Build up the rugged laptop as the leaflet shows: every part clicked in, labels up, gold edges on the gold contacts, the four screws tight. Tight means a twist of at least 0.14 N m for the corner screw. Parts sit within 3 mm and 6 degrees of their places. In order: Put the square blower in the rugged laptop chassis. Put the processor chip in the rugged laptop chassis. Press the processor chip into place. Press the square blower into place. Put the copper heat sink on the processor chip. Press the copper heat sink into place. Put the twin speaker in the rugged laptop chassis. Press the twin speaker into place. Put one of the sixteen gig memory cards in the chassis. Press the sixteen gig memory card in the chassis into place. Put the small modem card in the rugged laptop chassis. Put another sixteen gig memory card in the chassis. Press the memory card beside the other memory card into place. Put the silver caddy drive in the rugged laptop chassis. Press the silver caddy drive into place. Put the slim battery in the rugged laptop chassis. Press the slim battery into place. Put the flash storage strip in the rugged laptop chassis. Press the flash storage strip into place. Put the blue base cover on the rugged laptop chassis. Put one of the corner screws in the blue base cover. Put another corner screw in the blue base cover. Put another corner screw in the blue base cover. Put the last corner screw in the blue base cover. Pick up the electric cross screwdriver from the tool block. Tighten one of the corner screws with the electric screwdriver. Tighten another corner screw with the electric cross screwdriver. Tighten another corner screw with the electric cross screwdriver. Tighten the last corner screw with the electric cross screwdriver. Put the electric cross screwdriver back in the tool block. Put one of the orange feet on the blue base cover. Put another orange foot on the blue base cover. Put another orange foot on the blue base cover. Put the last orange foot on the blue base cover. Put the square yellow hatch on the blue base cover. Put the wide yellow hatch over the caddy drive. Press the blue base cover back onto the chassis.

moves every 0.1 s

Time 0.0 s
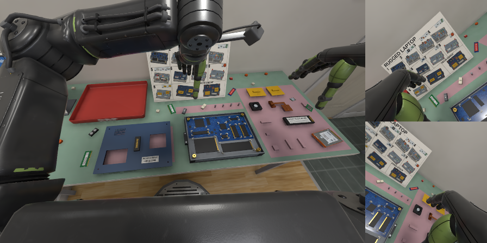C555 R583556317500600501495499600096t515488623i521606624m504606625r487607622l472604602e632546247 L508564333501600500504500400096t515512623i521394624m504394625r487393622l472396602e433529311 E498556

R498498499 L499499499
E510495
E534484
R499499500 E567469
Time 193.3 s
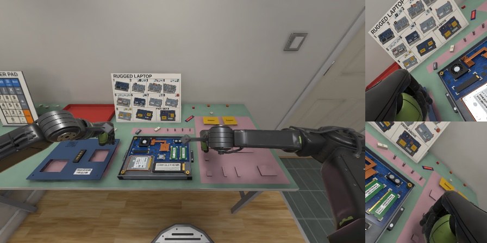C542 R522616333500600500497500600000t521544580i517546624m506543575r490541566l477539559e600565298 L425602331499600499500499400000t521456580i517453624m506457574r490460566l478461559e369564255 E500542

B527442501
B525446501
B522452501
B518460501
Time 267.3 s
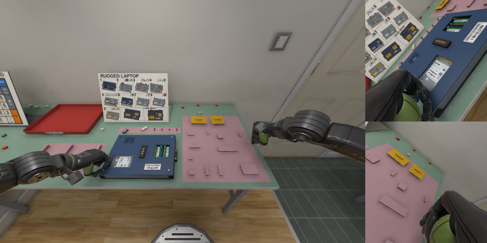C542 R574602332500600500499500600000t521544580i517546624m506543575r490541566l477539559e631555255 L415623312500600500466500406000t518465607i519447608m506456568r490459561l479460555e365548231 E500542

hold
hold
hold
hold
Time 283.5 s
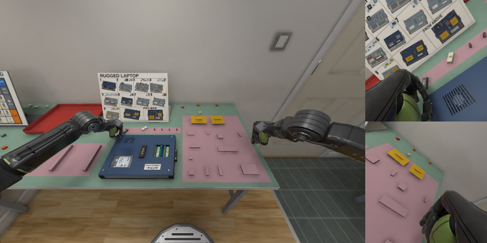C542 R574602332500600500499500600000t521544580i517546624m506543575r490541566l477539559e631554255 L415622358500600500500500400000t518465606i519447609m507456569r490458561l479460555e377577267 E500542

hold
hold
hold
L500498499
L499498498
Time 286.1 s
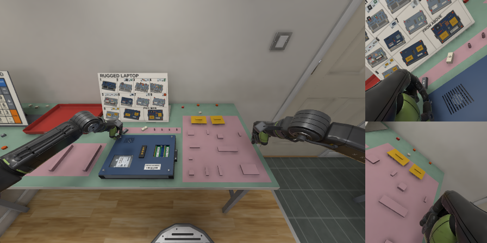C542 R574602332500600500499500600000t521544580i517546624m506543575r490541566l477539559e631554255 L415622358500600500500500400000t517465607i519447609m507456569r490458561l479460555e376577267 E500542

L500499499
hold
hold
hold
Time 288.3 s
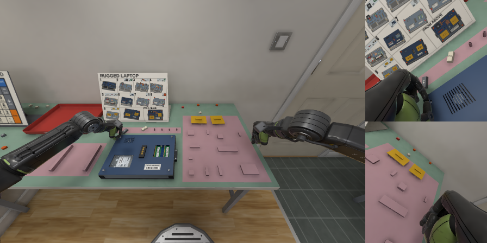C542 R574602332500600500499500600000t521544580i517546624m506543575r490541566l477539559e631554255 L414623358500600500500500400000t517465607i519447609m507456569r490458561l479460555e376577267 E500542

hold
hold
hold
hold
hold
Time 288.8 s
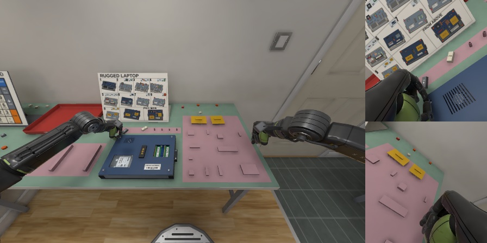C542 R574602332500600500499500600000t521544580i517546624m506543575r490541566l477539559e631554255 L414623358500600500500500400000t517465607i519447609m507456569r490458561l479460555e376577267 E500542

L500498499500500501500
hold
hold
hold
L500500499
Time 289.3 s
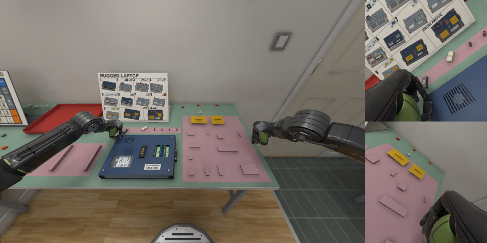C542 R574602332500600500499500600000t521544580i517546624m506543575r490541566l477539559e631554255 L414622358499600500500500400000t517465607i519447609m507456569r490458561l479460555e377577267 E500542

hold
L500501499
hold
L500501499
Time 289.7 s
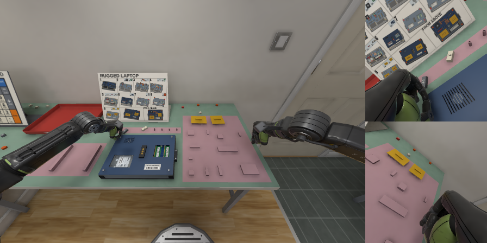C542 R574602332500600500499500600000t521544580i517546624m506543575r490541566l477539559e631554255 L414623358499600500500500400000t517463606i519449608m507456569r490458561l479460555e377578267 E500542

Lt500498499i500502498
L500500499i500502499
L500499499
hold
hold
Lt500499500
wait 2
Li500501500
Lt500502500i499496500m500500502r499501502l500500501
Lt500506501i498489501r500502503l500502503
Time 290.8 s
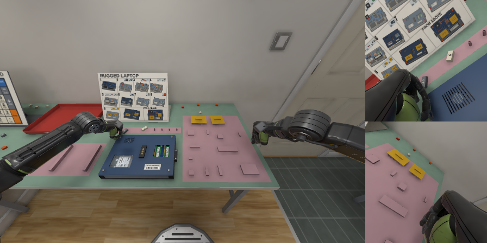C542 R574602332500600500499500600000t521544580i517546624m506543575r490541566l477539559e631554255 L414623358499600500500500400000t517463606i519448607m507457570r490459562l479460556e377578267 E500542

Lt500507502i498487501m500500502r500502504
Lt500506501m500500502l501501503
Lt500503500m500500502r500500502
Lm500500502
Lm500500502r500499501l500500501
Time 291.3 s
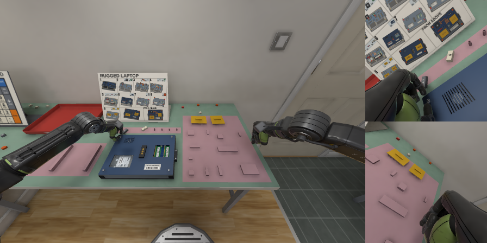C542 R574602332500600500499500600000t521544580i517546624m506543575r490541566l477539559e631554255 L414623358499600500500500400008t517470606i518436608m507457573r490460566l479461559e377578267 E500542

hold
hold
L500496499
L500493499
L500487499
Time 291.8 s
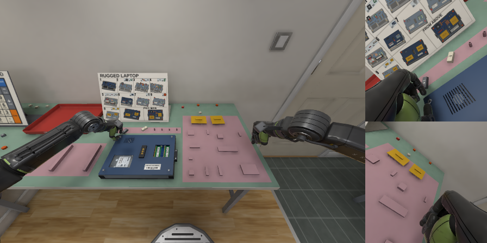C542 R574602332500600500499500600000t521544580i517546624m506543575r490541566l477539559e631554255 L414622358499600500500500400008t517470606i518436608m507457574r490460566l479461560e377577267 E500542

L500480499
L500480499
L500489499
L500497499
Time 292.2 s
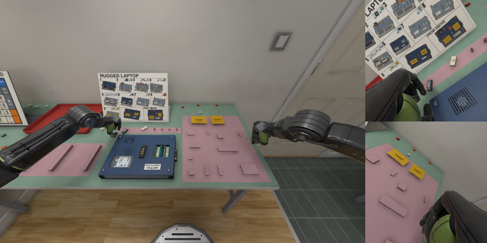C542 R574602332500600500499500600000t521544580i517546624m506543575r490541566l477539559e631554255 L414616358499600500500500400008t517470606i518436608m507457574r490460566l479461560e376575267 E500542

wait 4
L501498499
hold
hold
hold
B500501500
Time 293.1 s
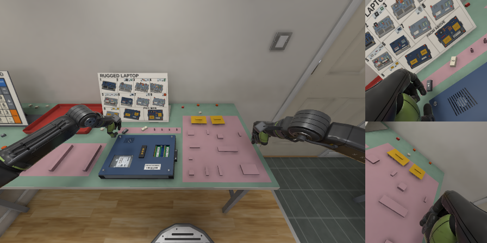C542 R574602332500600500499500600000t521544580i517546624m506543575r490541566l477539559e631554255 L415616358499600500500500400008t517470606i518436608m507457574r490460566l479461560e376575267 E500542

B500505500
B501510500
B502516500
B502522500
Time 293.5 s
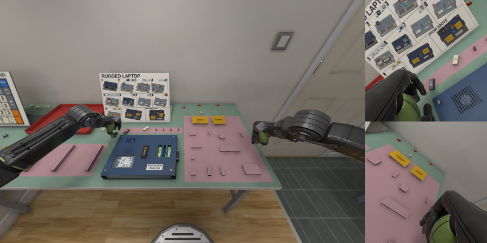C542 R573602332499600500499500600000t521544580i517546624m506543575r490541566l477539559e630554255 L414615358499600500500500400008t517470606i518436608m507457574r490460566l479461560e375575268 E500542

B503528500
B503533500
B504538500
B504543500
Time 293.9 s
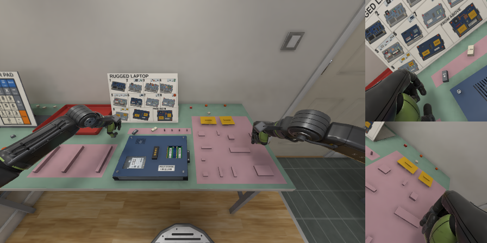C542 R573602332499600500499500600000t521544580i517546624m506543575r490541566l477539559e630554255 L414616358499600500500500400008t517470606i518436608m507457574r490460566l479461560e376575267 E500542

B505548500
B505552500
B505555500
B505558500
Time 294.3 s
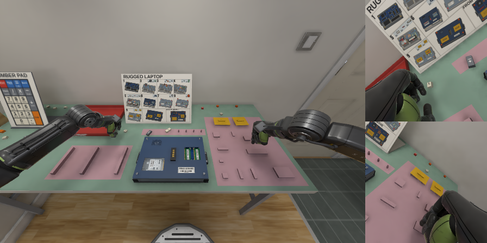C542 R574602332499600500499500600000t521544580i517546624m506543575r490541566l477539559e631554255 L415616358499600500500500400008t517470606i518436608m507457574r490460566l479461560e376575267 E500542

B506562500
B507564500
B507566500
B507568500
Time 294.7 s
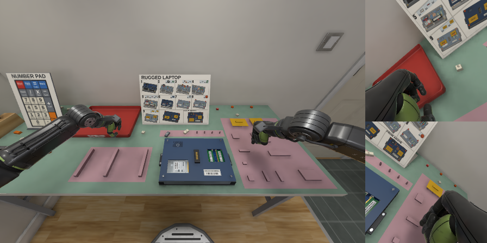C542 R574602332499600500499500600000t521544580i517546624m506543575r490541566l477539559e631554255 L415616358499600500500500400008t517470606i518436608m507457574r490460566l479461560e376575267 E500542

B506569500
B506569500
B507570500
B507570500
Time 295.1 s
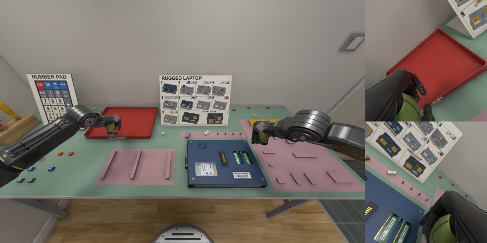C542 R574602332500600500499500600000t521544580i517546624m506543575r490541566l477539559e631554255 L415615358499600500500500400008t517470606i518436608m507457574r490460566l479461560e376575268 E500542

B507569500
B507567500
B506566500
B506564500
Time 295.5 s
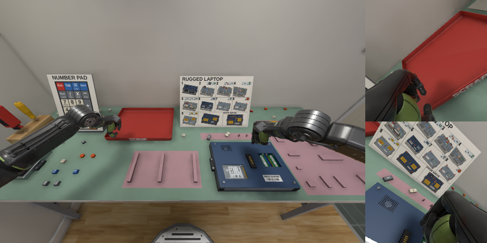C542 R574602332500600500499500600000t521544580i517546624m506543575r490541566l477539559e631554254 L415616358499600500500500400008t517470606i518436608m507457574r490460566l479461560e376575267 E500542

B506561500
B506557500
B505554500
B505551500
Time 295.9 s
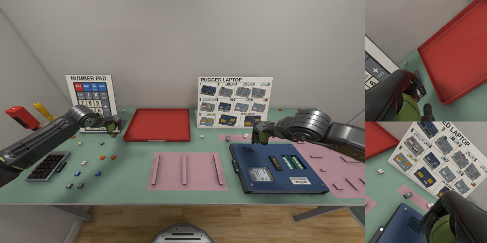C542 R574602332500600500499500600000t521544580i517546624m506543575r490541566l477539559e631554255 L415616358499600500500500400008t517470606i518436608m507457574r490460566l479461560e377575267 E500542

B504546500
B504541501
B503536501
B503531500
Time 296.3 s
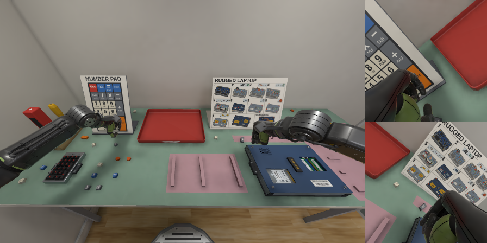C542 R574602332500600500499500600000t521544580i517546624m506543575r490541566l477539559e632554255 L415616358499600500500500400008t517470606i518436608m507457574r490460566l479461560e377575267 E500542

B503526499
B502520500
B501515500
B501509500
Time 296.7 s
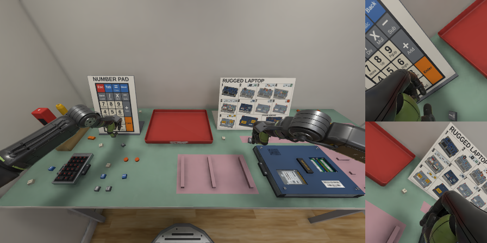C542 R574602332500600500499500600000t521544580i517546624m506543575r490541566l477539559e632554254 L415616358499600500500500400008t517470606i518436608m507457574r490460566l479461560e377575267 E500542

hold
hold
hold
hold
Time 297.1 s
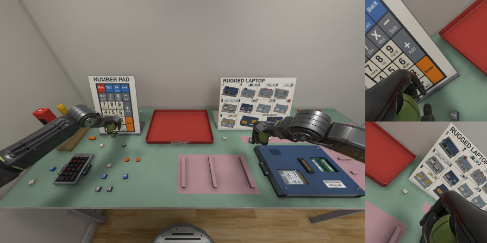C542 R574602332499600500499500600000t521544580i517546624m506543575r490541566l477539559e631554255 L415616358499600500500500400008t517470606i518436608m507457574r490460566l479461560e376575267 E500542

hold
hold
Lt500501502i500499503m499500502
Lt501508510i499490512m499499513r499500504l500500501
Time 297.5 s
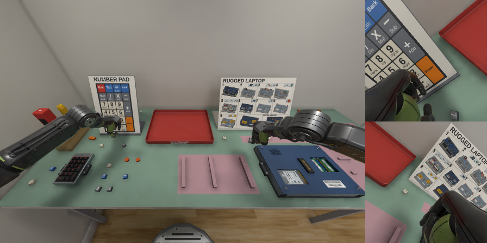C542 R574602332500600500499500600000t521544580i517546624m506543575r490541566l477539559e631554255 L415616358499600500500500400009t517470607i517435609m506457574r490460566l479461560e376575268 E500542

Lt500520517i500475517m498484537r499497528l502504514
Lt499533515i503465512m498453547r497470552l498488540
Lt499532507i501472503m498441535r496442548l493454546
Lt498522499i504488499m500455513r497443525l491433525
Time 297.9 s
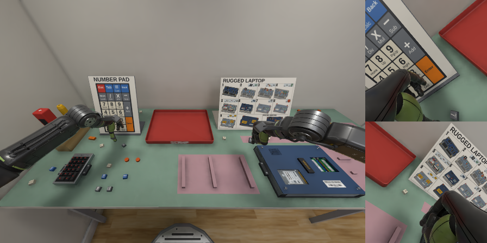C542 R574602332500600500499500600000t521544580i517546624m506543575r490541566l477539559e631554255 L415616358499600500500500400080t517503625i519399626m504416625r487433619l477449602e376575268 E500542

Li502495499r501463503l495452503
Lm500493499r501483498l500479494
Ll501493497
Lm500498500
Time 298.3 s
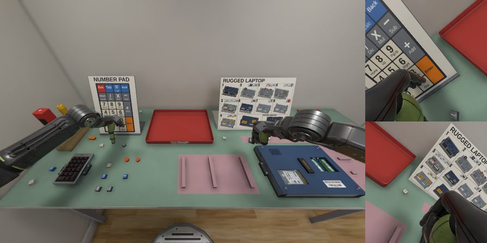C542 R574602332500600500499500600000t521544580i517546624m506543575r490541566l477539559e631554255 L415616358499600500500500400096t515512623i520396625m504395625r487394622l472399604e376575268 E500542

Ll500497498
Ll499498499
hold
Ll500499500
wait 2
L499477499500491500500t500485502i501509501m500510500r500510500l500507504
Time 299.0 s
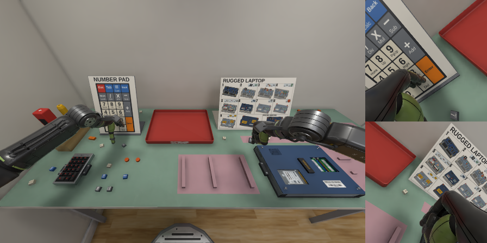C542 R574602332500600500499500600000t521544580i517546624m506543575r490541566l477539559e631554255 L415616358499600500500500400096t515512623i520396625m504394625r487393622l472397603e376575268 E500542

L498454499500482500500t500482502i501512501m500512500r500512500l500510505
L498445500501478500500t500484501i500512500m500512500r500512500l500510505
L498446499500478500500t500489500i500509499m500512500r500512500l500511503
L497445499500478500500t500495500i500510500m500512500r500512500l500509502
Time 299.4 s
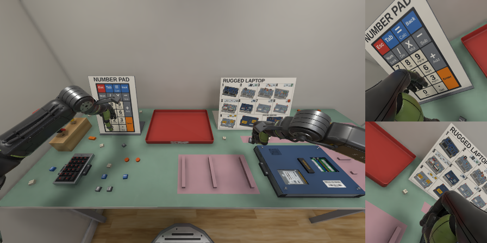C542 R574602332500600500499500600000t521544580i517546624m506543575r490541566l477539559e631554255 L414595358500600500530500404068t515493625i521411625m504409625r487408622l472409609e379571274 E500542

L497446499500478501500t500496500i500501500m500501500r500506500l500503501
L495446499500477501500t500493500i500501500m500499500r500504500l500502500
L491448498500476500500t500499500i500501500m500501500e512470521
L477458497500475500500t500498500i500504500m500504500e503464509
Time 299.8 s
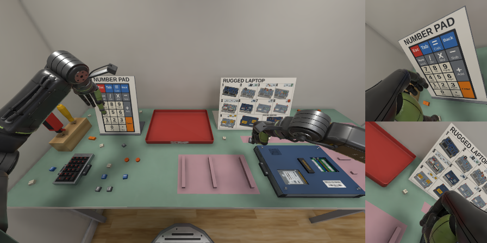C542 R574602332500600500499500600000t521544580i517546624m506543575r490541566l477539559e631554254 L411573357500600500560500420058t515487625i521415625m504413625r487416622l472415609e384562284 E500542

L463471496500474500500t500502500m500504500e496466499
Re501498500 L452486495500475500500t500497500i500501500m500500499e491472490
L448494495500477500500t500496500i500501500m500500499e491480488
L446499495500478500500t499501500m500502500e493491490
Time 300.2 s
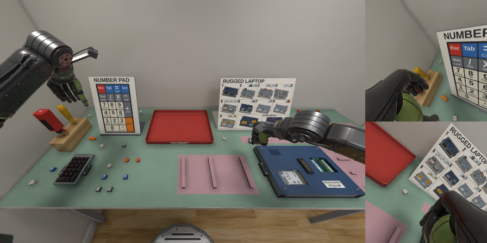C542 R574602332499600500499500600000t521544580i517546624m506543575r490541566l477539559e631555254 L392565356500600500585500447054t516486625i521417626m504415625r487417622l472415609e381550281 E500542

L448499495500479501500e496498494
L449498495500479501500e498498497
L448500495500478501500e500497500
L448500496500478501500e502494501
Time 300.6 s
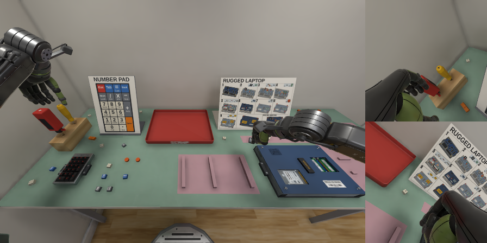C542 R574602332500600500499500600000t521544580i517546624m506543575r490541566l477539559e631555255 L370565354501600499597499477055t515488625i521418626m504418625r487417622l472415609e380548280 E500542

L449500496501479501500e504494504
L455506495501480501500
L465513496500482501500
L481510498500489501500
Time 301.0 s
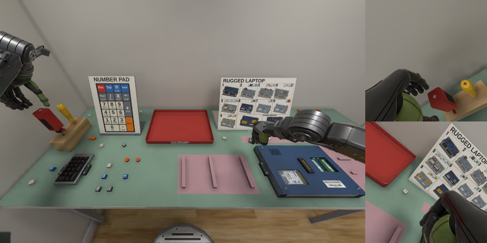C542 R574602332500600500499500600000t521544580i517546624m506543575r490541566l477539559e631555255 L350568352501600500600499507055t515488625i521418626m504418625r487417622l472415609e383547283 E500542

L494503499500496501500
hold
hold
hold
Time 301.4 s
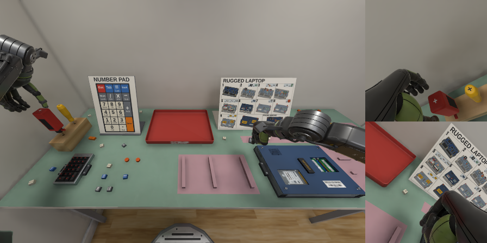C542 R574602332500600500499500600000t521544580i517546624m506543575r490541566l477539559e631555254 L348570352500600500599500511055t515488625i521418626m504418625r487417622l472415609e383547283 E500542

hold
L498507502501505500500
L496515504501510500500
L496523502500509500500
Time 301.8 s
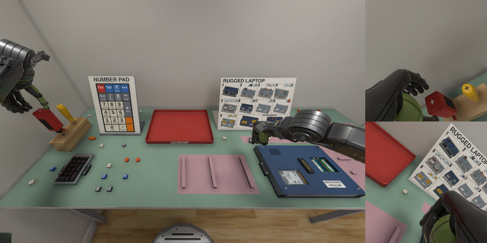C542 R574602332500600500499500600000t521544580i517546624m506543575r490541566l477539559e631555254 L347573353500600500600500504055t515488625i521418626m504418625r487417622l472415609e382549281 E500542

L498527500500505500500
L500530500
L500531499
L501529499
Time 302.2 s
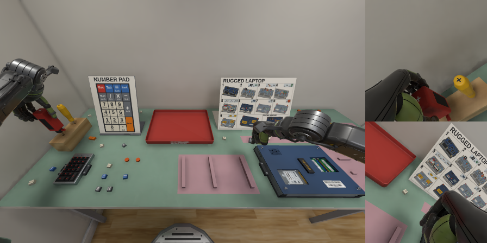C542 R574602332500600500499500600000t521544580i517546624m506543575r490541566l477539559e631555255 L347586354500600500600500500055t515488625i521418626m504418625r487417622l472415609e380555279 E500542

L500525499
L500518499
L500511499
L501505499
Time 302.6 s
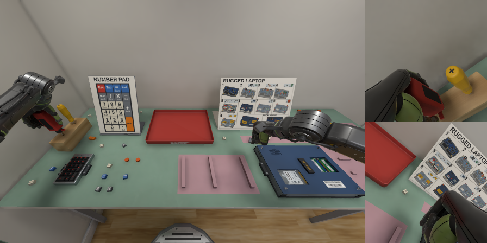C542 R574602332500600500499500600000t521544580i517546624m506543575r490541566l477539559e631555255 L347595354500600500600500500055t515488625i521418626m504418625r487417622l472415609e379559277 E500542

hold
hold
hold
Lt500501500m500503500r500504500l500503500
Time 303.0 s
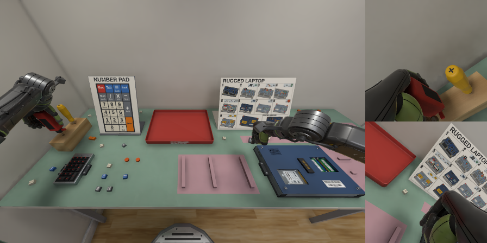C542 R574602332500600500499500600000t521544580i517546624m506543575r490541566l477539559e631555255 L347595354500600501600500500055t515488625i521418626m504418625r487417622l472415609e379559278 E500542

Lm500505500r500505500l500505500
Lm500505500r500505500l500505500
Lm500505500r500505500l500505500
Lm500505500r500505500l500505500
